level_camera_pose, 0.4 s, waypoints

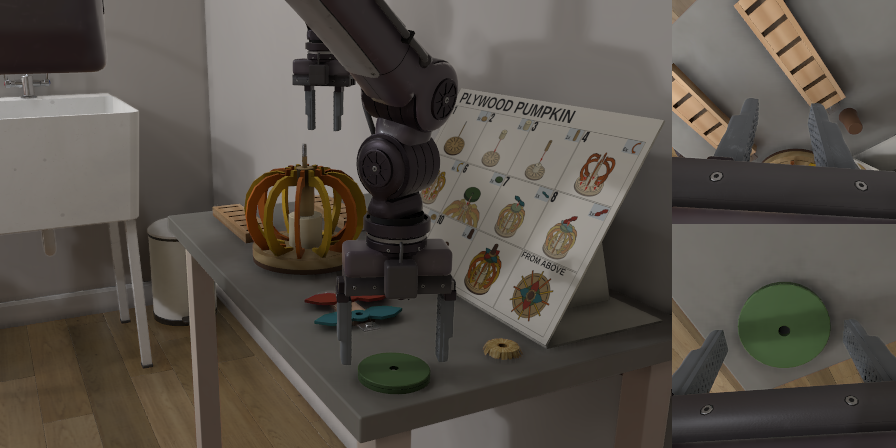R 64 354 737, 0 100 0, 100 0 7, 95. L -22 203 1403, 0 100 0, 96 0 -28, 40. Base. Camera 1146, 0 28 96, 100 0 0
R516589434500600500600500507095 L495551601500600500596500472040 B500500500

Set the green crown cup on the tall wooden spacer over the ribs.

R516593434499600500600501507070 B500499500
